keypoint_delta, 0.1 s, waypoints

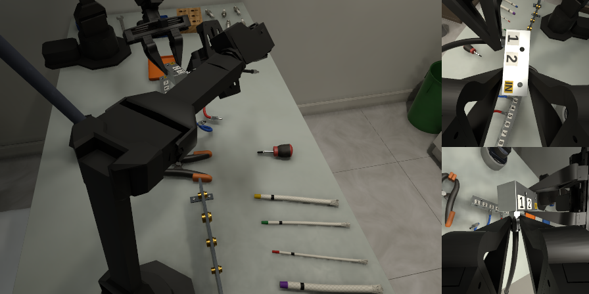R -63 430 583, -63 65 43, -32 -72 62, 11. L -113 437 609, 33 71 -62, -88 -1 -48, 30. Camera 672, 0 76 65, 100 0 0

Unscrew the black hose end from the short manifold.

R509520488480461531487461518 L501499500502501502495502498
